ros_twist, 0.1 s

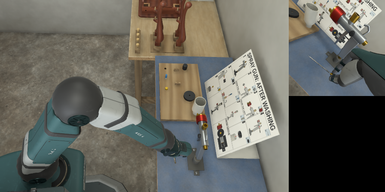R 121 -452 909, 5 18 -98, 0 -98 -18, 0, tips 16 36 124, 16 54 126, 6 44 66. Base. Camera -189 -273 1831, 55 -8 -83, -11 -99 2

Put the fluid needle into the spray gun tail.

twist: {linear: {x: -0.216, y: -0.124, z: 0.138}, angular: {x: 0.26, y: 0.05, z: -0.41}}
gripper: {position: 0.000}
thumb: {thumb_x: 0.000, thumb_y: 0.000, thumb_z: 0.000}
index: {index_x: 0.000, index_y: 0.000, index_z: 0.000}
middle: {middle_x: 0.000, middle_y: 0.000, middle_z: 0.000}
cmd_vel: {linear: {x: 0.000, y: 0.000}, angular: {z: 0.00}}
